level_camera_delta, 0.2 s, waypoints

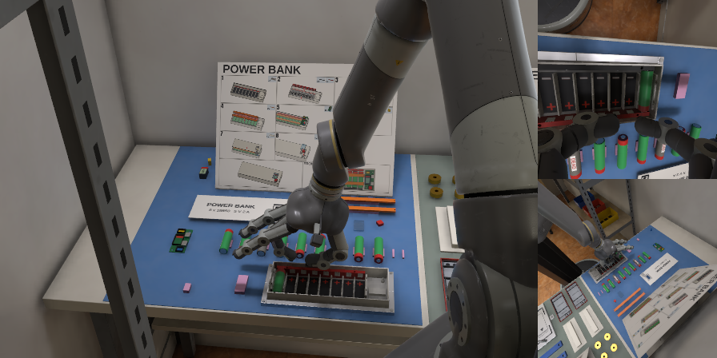R 18 807 882, -27 96 4, -95 -27 14, 17, tips 0 -21 158, 30 116 164, 0 19 160, -30 115 164. Base. Camera 860, -3 57 82, 100 5 0

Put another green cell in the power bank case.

R552500525500500496501t500499500i500508494m500500500r500508494 B500500500
